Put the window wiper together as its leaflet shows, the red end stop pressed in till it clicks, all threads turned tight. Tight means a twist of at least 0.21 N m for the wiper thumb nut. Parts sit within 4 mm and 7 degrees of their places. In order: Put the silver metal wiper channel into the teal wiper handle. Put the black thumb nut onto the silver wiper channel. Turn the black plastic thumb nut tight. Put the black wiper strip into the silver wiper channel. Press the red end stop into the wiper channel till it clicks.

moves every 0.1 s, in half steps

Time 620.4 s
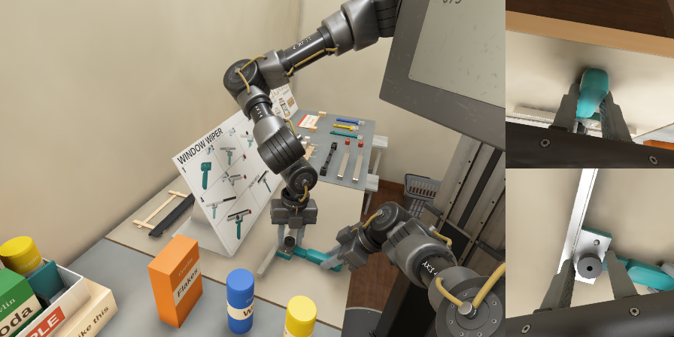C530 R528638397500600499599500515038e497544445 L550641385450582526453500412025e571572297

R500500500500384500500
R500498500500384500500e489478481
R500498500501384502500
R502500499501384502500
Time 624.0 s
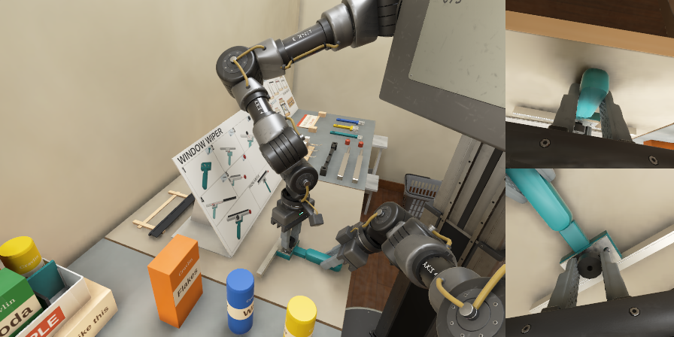C530 R528638397500600499419500442027e493536438 L550641385450583527453500412025e571572297

R500500500499616498500
R500500500500614500500
R501500502500616500500
R501500502499616498500
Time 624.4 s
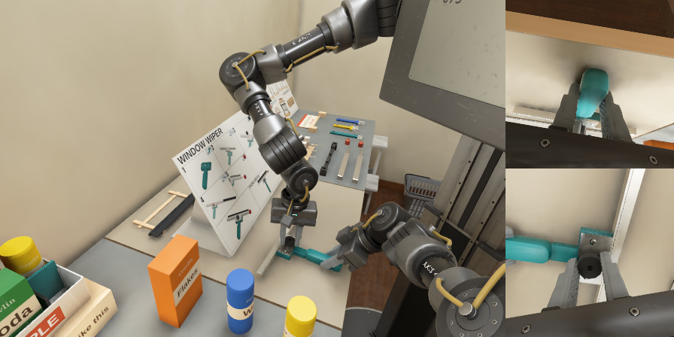C530 R528638397499600500402499519027e495540441 L550641385450583527453500412025e571572297

R501500502499616498500
R500500500499614498500e508514510
R500500500499616498500
R499500498500616500500
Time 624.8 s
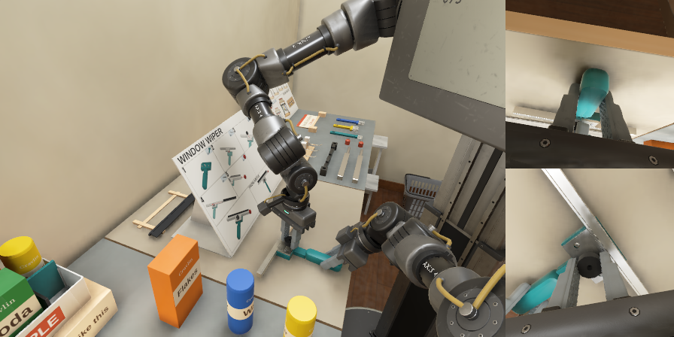C530 R528638397500600500446500584026e497544444 L550641385450583527453500412025e571572297

R500500500500616500500
R500500500499616498500
R500500500499618498500
R500500500499616498500e500498500
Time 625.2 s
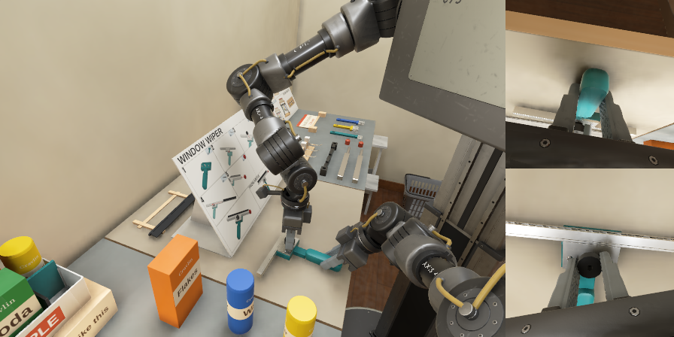C530 R528638397500600500525500597026e499548447 L550641385450583527453500412025e571572297

R500500500500614500500
R500500500500616500500e497496497
R500500500500614500500e495494498
R500500500499616498500
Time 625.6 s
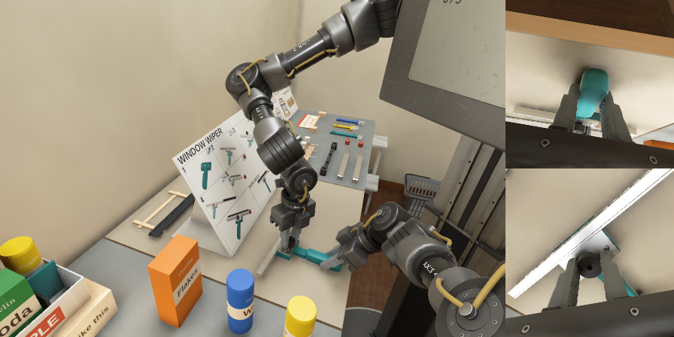C530 R528638397500600500587500549026e499547447 L550641385450582527453500412025e571572297

R500500500499616498500e501502504
R500500500499616498500e497496499
R500500500499614498500
R500500500499616498500e503504503
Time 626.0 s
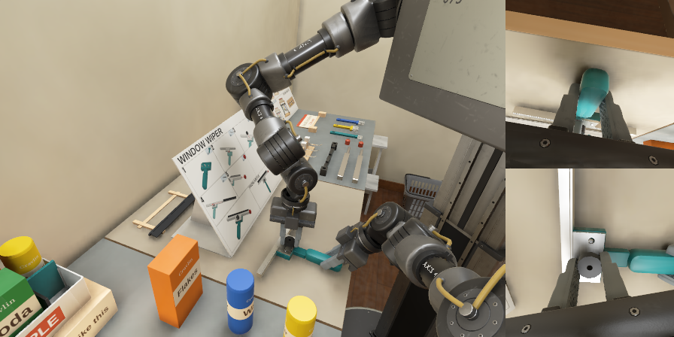C530 R528638397499600500598501480026e499548447 L550641385450583527453500412025e571572297

R500500500499616498500e498496501
R500500500499614498500
R500500500499596498500
R500500500497554499500
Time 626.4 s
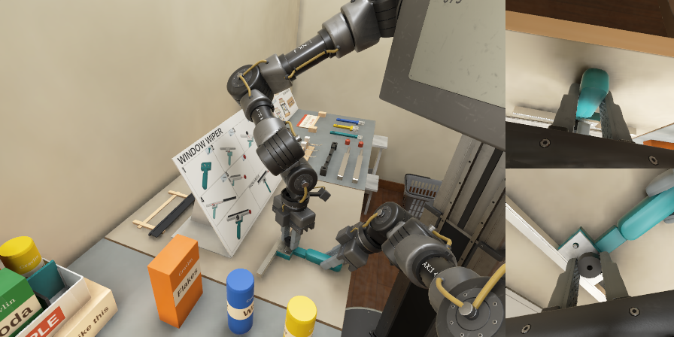C530 R528638397500600500556501417026e500549447 L550641385450583527453500412025e571572297

hold
hold
R500500500500500500512
hold
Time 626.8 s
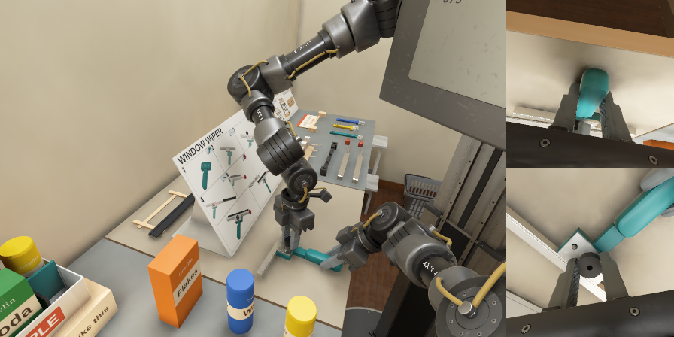C530 R528638397500600500550501413026e500549447 L550641385450582527453500412025e570572298

hold
hold
R502500499498494501500e496494499
R502500499500458500500
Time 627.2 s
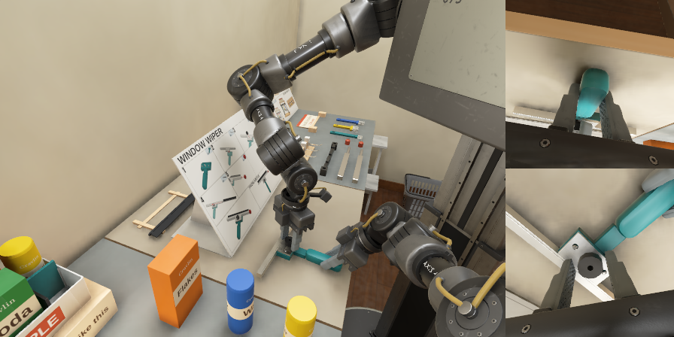C530 R528638397499600500553500415038e500549447 L550641385450582526453500412025e570572297

R500500500500416500500
R500500500500392500500
R500500500500386500500e488480489
R502500499500384500500
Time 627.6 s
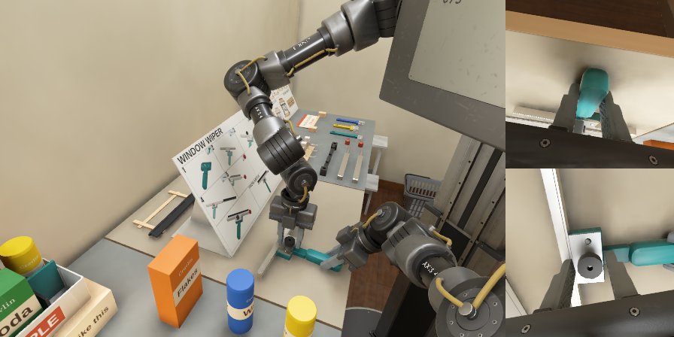C530 R528638397500600500597500474038e498546446 L550641385450582527453500412025e571572297

R502500499500384500500
R500500500501384502500e490480484
R500500500501384502500
R500498500500384500500
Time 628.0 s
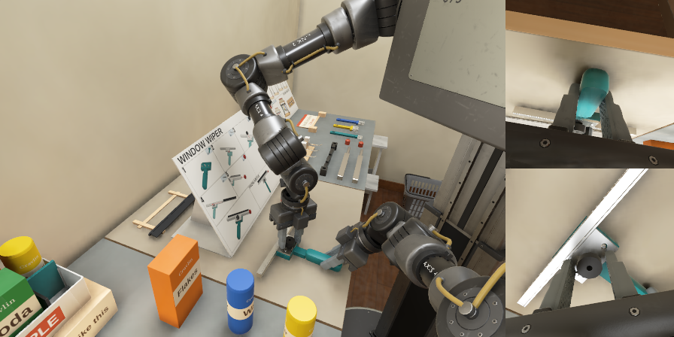C530 R528638397500600500585500553038e496542442 L550641385450582527453500412025e571572297

R501500502500386500500e490478482
R500500500500384500500
R500500500501382502500
R500498500500384500500
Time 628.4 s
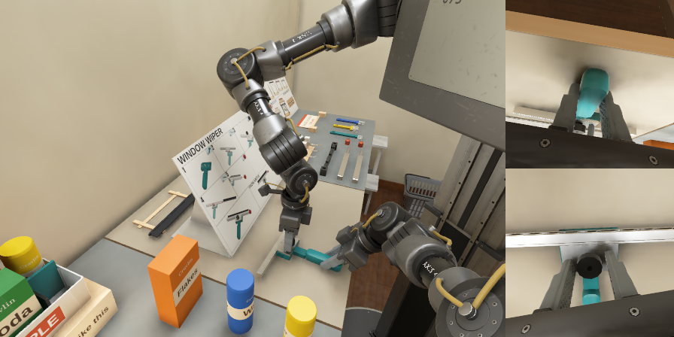C530 R528638397500600500529500596038e494537439 L550641385450582527453500412025e571572297

R500498500500386500500e493478479
R500500500500384500500e495486487
R500500500501384502500e498496494
R502500499500384500500
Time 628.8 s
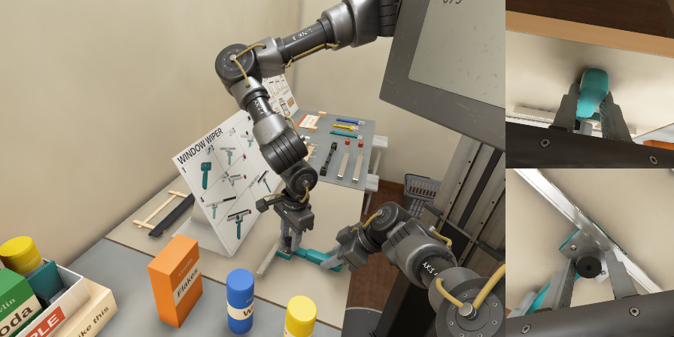C530 R528638397500600500443500582038e493535436 L550641385450582527453500412025e571572297

R502500499500384500500e501504504
R500500500498384501500
R501500502500384500500e501504508
R498498501501384502500
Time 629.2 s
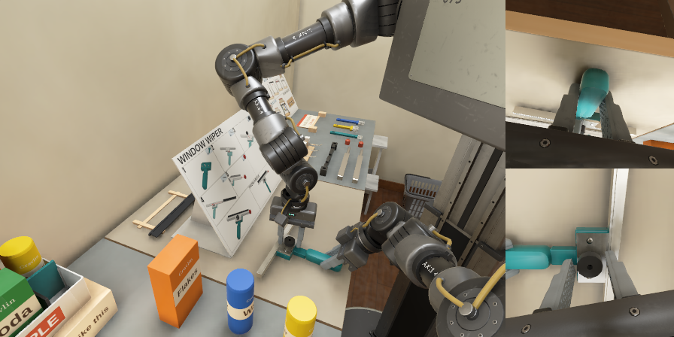C530 R528638397500600500401500515038e493535436 L550641385450582526453500412025e571572297

R500500500501384502500e498496494
R499500498500382500500e499500503
R502500499500384500500
R500500500500386500500e501502504
